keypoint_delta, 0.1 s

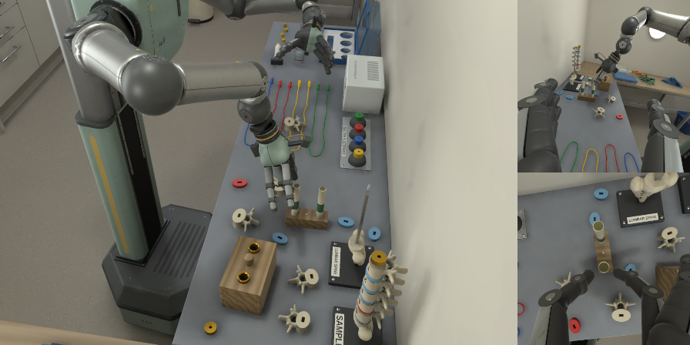R 82 832 865, 40 91 -9, -22 0 -97, 27, tips 0 -23 145, 23 102 129, 0 22 147, -23 102 129. L 134 697 1238, -19 7 -98, -98 -12 18, 126, tips 0 76 145, 23 -74 147, 0 -74 147, -23 -74 147. Camera 1781, 0 68 73, 100 0 0

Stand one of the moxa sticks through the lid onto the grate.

R507516498498501491502501508t500505500i500501500m500495500r500500500 L500500500
